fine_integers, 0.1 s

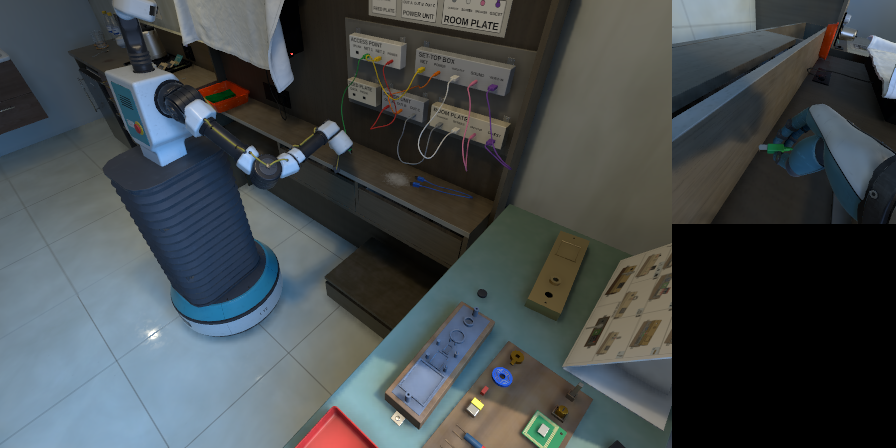R 560 -419 811, 86 -2 -51, -4 99 -10, 5, tips 15 35 124, 24 55 126, 5 56 125, -10 42 56, -22 42 51. Base. Camera -494 -1312 1643, 53 51 -68, 64 -77 -7
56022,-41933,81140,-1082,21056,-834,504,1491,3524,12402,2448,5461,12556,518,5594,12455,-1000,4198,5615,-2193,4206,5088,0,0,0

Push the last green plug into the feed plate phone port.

56444,-37120,81126,-578,22966,-728,0,1780,5731,11571,2122,4231,12059,510,4627,11968,-1047,4149,5678,-2142,4164,5113,16,-5,5
